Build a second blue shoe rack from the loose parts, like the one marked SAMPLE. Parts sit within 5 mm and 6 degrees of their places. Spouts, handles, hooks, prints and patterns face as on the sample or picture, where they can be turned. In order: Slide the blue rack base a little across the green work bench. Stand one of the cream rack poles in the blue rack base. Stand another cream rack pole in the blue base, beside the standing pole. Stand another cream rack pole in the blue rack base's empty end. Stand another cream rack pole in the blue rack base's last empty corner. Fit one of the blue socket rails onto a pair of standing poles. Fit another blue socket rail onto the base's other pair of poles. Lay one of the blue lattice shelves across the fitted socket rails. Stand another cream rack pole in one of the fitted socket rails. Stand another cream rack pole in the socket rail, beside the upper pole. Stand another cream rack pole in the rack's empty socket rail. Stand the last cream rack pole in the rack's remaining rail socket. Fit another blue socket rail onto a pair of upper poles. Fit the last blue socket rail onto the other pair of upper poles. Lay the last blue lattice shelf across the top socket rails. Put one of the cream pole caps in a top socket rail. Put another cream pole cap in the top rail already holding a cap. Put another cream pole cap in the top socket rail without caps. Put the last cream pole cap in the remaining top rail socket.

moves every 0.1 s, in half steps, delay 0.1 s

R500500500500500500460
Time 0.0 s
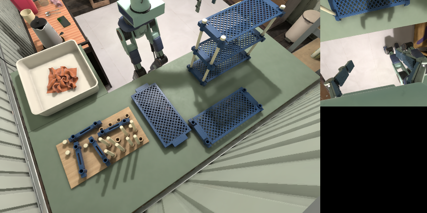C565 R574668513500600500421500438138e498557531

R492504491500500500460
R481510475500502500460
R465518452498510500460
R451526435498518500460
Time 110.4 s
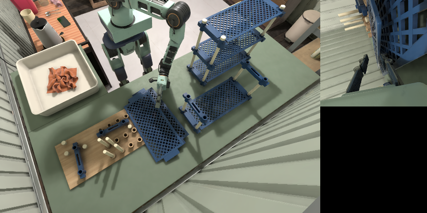C565 R497719354483518403503598518040e519619424

hold
hold
hold
hold
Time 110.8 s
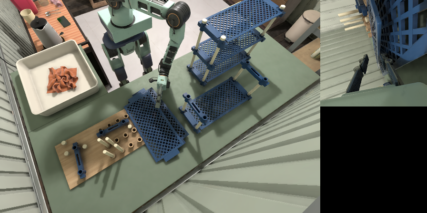C565 R497719354483518403503598518040e519619424

R498498498495500495500
R496496499490500492460
hold
hold
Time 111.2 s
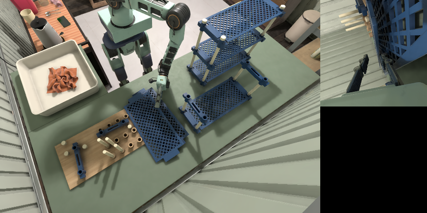C565 R497719354484515402507599514036e519621424

R498500498498500500500
R500500500
hold
hold
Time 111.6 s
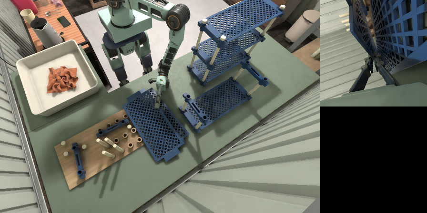C565 R496719354484514402507599513005e519622424

hold
hold
hold
hold
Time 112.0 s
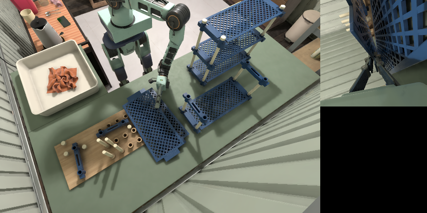C565 R496719354484514402507599513005e519621424

hold
hold
hold
hold
R502486502
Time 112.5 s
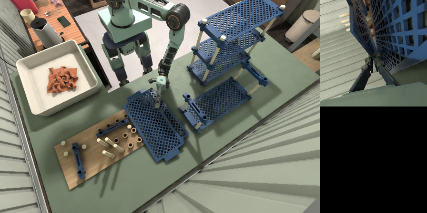C565 R497719354484514402507599513005e519621424

R507470505
R515448505
R519430502
R521416493
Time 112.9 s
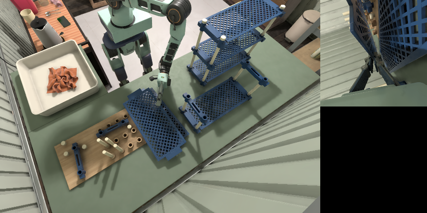C565 R499710355484515402507599514005e519615425

R523406483
R523402475498500500500
R525402472498496500500
R526416476496484499500
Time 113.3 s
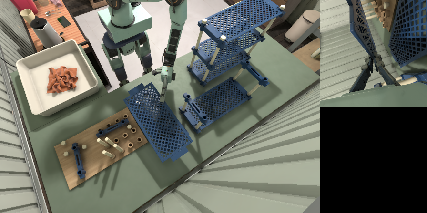C565 R504690351484515402507599514005e515594428

R527428482493470497500
R524440489494464499500
R525446493494464499500
R530450498493466497500
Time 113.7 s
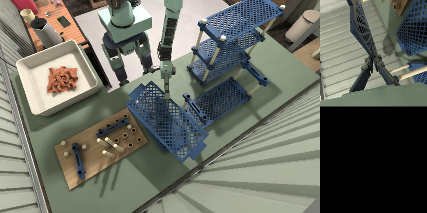C565 R510674347507512401505599513005e509580430

R536452505493466497500
R540462514496466499500
R544472523496466499500
R545484531493464497500
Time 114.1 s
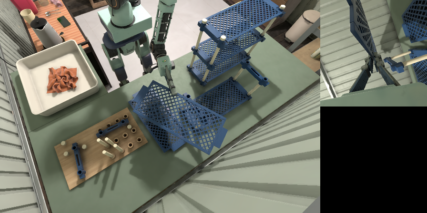C565 R517666349530510405503599511005e504573430

R545498538495464497500
R547504537496466499500
R548504535496466499500
R550506534495464497500
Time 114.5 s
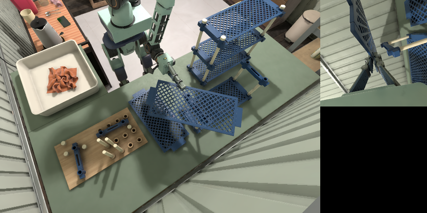C565 R528664358558506419502600508005e505575429

R550506532495464497500e516530490
R551506530496464499500e515530495
R555506527496466499500e513528495
R554506523495466497500
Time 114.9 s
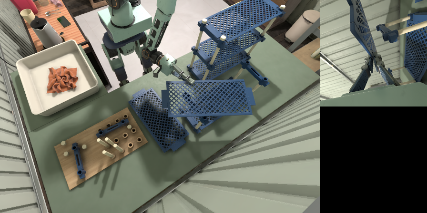C565 R539666365578503438501600506005e508580427

R556504523495464497500
R553506519496466499500
R553508519496466499500e513532493
R553514519495466497500e517542492
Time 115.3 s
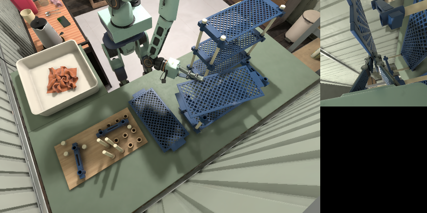C565 R552667370592500462501600503005e510586425

R551520518495468497500
R537526513498478498500
R522528508500488500500
R509518504500496500500
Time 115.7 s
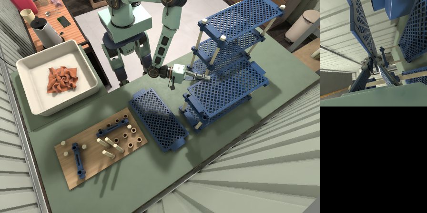C565 R561672373598498482502600501005e512595422

R502506502
R500500500
hold
hold
hold
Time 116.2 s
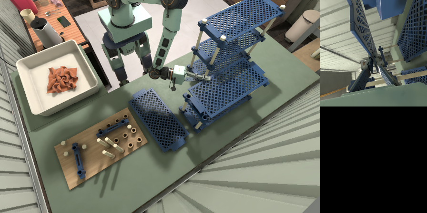C565 R562674373598499483501600501005e513597422

R502508500498500498500
R506516499
R504516499
R502512500
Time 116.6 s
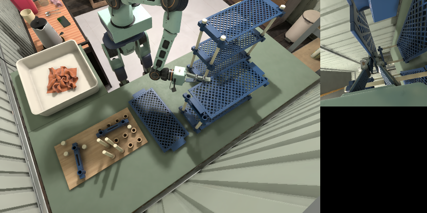C565 R563676373598498483502600500005e513599421

R500512500
R500514500
R500514500
R498514500
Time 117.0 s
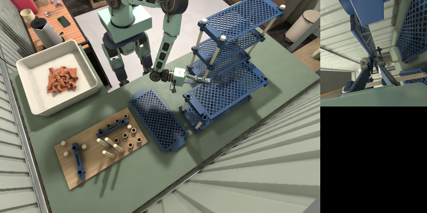C565 R563679373598497483503600500005e513601420

R498512500498500502500e507514505
R500510500e508508507
hold
R500508500
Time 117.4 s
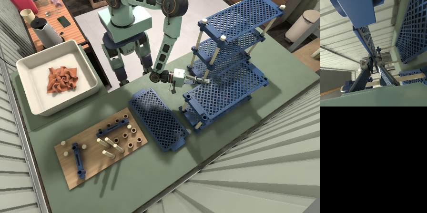C565 R563680373598497483503600499005e514604420

hold
hold
R500496500
R500486500
R504484499
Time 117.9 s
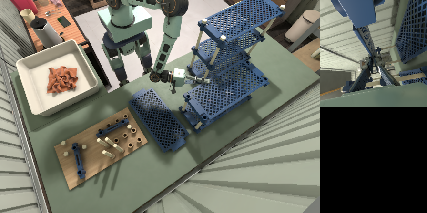C565 R563680373598498483502600500005e514604420

R506490501
R504498501
R502502500
R496500499
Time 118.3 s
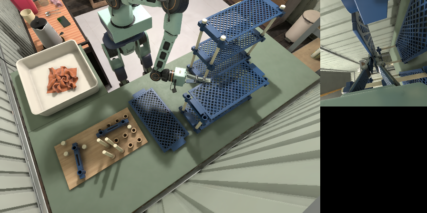C565 R563678373598499483501600500005e514601421

R493500495
hold
R498502498
R500510502
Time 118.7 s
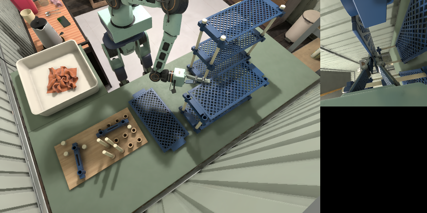C565 R563678373599499483501600500005e513601420

R502514502
R502512502
R500508500
R500504500
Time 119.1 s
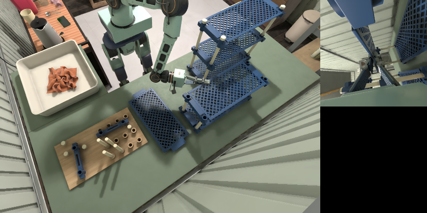C565 R563681373598498483501600500005e514603420

hold
hold
R500502500502500500516
hold
hold
